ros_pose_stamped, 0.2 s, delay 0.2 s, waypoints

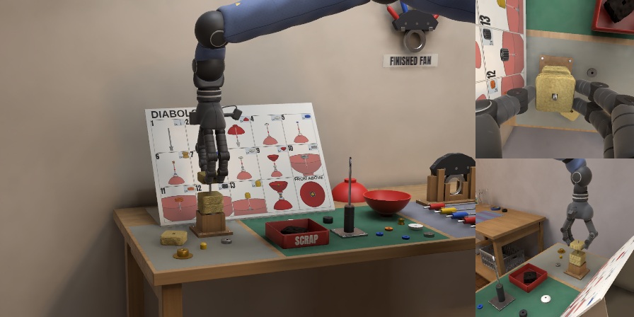R 950 0 154, 0 -1 -100, -86 51 -1, 51, tips 0 -37 177, 15 36 178, -15 36 178. Camera -181 1271 487, 62 -76 -17, -77 -63 -1
pose: {position: {x: 0.9497, y: 0.0002, z: 0.1536}, orientation: {x: 0.493, y: -0.870, z: 0.005, w: 0.000}}
gripper: {position: 0.0514}
thumb: {thumb_x: 0.0000, thumb_y: -0.0375, thumb_z: 0.1766}
index: {index_x: 0.0152, index_y: 0.0364, index_z: 0.1779}
middle: {middle_x: -0.0152, middle_y: 0.0365, middle_z: 0.1781}

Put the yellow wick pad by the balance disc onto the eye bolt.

pose: {position: {x: 0.9498, y: 0.0008, z: 0.1231}, orientation: {x: 0.493, y: -0.870, z: 0.005, w: 0.002}}
gripper: {position: 0.0370}
thumb: {thumb_x: 0.0000, thumb_y: -0.0287, thumb_z: 0.1747}
index: {index_x: 0.0152, index_y: 0.0296, index_z: 0.1764}
middle: {middle_x: -0.0152, middle_y: 0.0298, middle_z: 0.1771}
